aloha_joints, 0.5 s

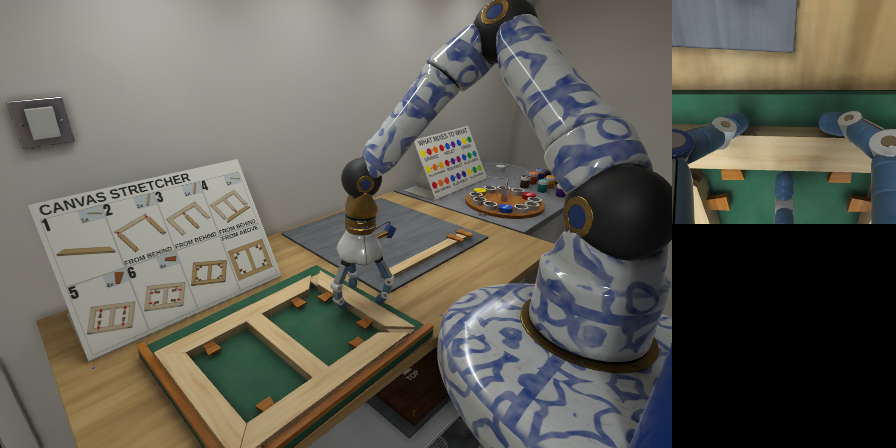R joints 34 50 47 120 -62 38 -95, 454 40 841, 1 1 -100, -88 48 -1, 72, tips 0 -44 146, 38 22 147, -38 22 147. Torso joints 571. Base. Camera -52 533 1325, 69 -59 -42, -66 -75 -2
[0.585, 0.866, 0.825, 2.094, -1.081, 0.669, -1.654, 0.50, 0.000, -0.044, 0.146, 0.038, 0.022, 0.147, -0.038, 0.022, 0.147, 0.571, 0.000, 0.000, 0.000]

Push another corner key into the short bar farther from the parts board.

[0.552, 0.870, 0.816, 2.092, -1.089, 0.663, -1.621, 0.51, 0.000, -0.044, 0.146, 0.037, 0.022, 0.147, -0.038, 0.022, 0.147, 0.571, 0.000, 0.000, 0.000]
